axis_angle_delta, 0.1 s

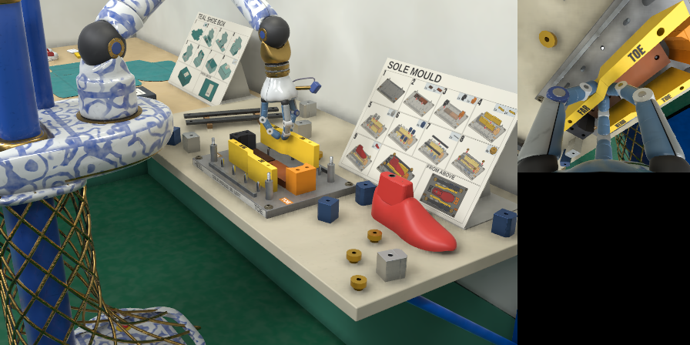R 420 -231 925, 5 -8 -100, -96 -27 -2, 12, tips 0 -18 146, 10 5 145, -12 7 145. Base. Camera -428 -1516 1487, 47 79 -40, 85 -52 -1

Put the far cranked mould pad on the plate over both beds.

position: 0.0 0.0 -0.5; gripper: 0.0; thumb: 0.0 1.5 -0.8; index: -0.2 -0.8 -0.3; middle: 0.7 -1.2 -0.6
base: 0.0 0.0 0.0
